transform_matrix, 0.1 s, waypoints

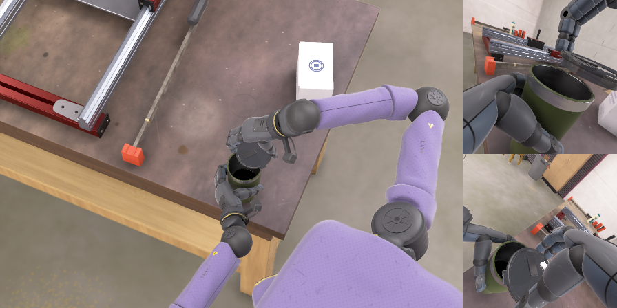R 430 -307 200, 2 0 -100, 94 34 2, 78, tips 17 -12 104, 26 82 106, 7 82 106. L 431 -274 96, -4 -87 -50, -100 4 -1, 73, tips 16 5 106, 26 -84 107, 7 -84 107. Camera 29 376 1794, 24 -36 -90, -83 -56 0
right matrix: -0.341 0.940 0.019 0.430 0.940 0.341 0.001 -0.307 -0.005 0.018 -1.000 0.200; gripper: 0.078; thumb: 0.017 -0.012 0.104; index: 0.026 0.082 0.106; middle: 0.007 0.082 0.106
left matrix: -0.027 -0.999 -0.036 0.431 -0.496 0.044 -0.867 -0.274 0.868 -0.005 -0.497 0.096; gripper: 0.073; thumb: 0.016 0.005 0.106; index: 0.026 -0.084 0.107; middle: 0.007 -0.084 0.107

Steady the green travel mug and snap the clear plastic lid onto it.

right matrix: -0.341 0.940 0.019 0.432 0.940 0.341 0.000 -0.296 -0.006 0.018 -1.000 0.198; gripper: 0.064; thumb: 0.017 -0.006 0.106; index: 0.026 0.079 0.107; middle: 0.007 0.079 0.107
left matrix: -0.018 -1.000 -0.026 0.431 -0.502 0.031 -0.864 -0.274 0.865 -0.002 -0.502 0.096; gripper: 0.059; thumb: 0.017 -0.012 0.108; index: 0.026 -0.070 0.107; middle: 0.007 -0.076 0.107
